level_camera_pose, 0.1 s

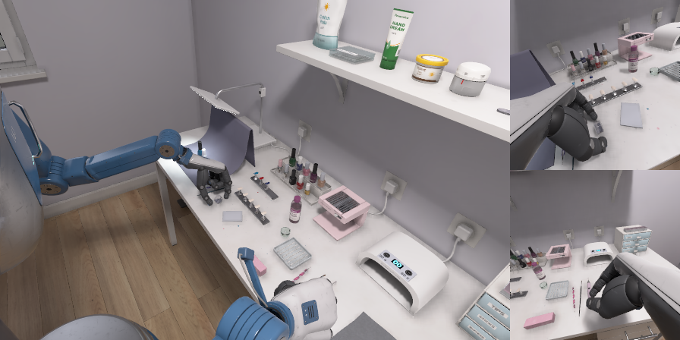R 107 618 392, -10 79 61, 99 0 16, 0, tips 21 54 177, 23 78 178, 9 62 106, -14 57 94, -30 56 85. L -117 757 862, 19 94 -28, -83 0 -56, 28, tips 21 -32 176, 21 -101 178, 9 -62 105, -14 -57 94, -30 -55 84. Camera 779, 2 59 81, 100 -3 0
R527655348490579561599500516000t500500500i500500500m500500500r500500500l500500500 L471689466519594472417500444028t500500500i500500500m500500500r500500500l500500500

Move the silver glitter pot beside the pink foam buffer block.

Rl500500501 L471689466519594472417500444025t500497500i500503500l500500499
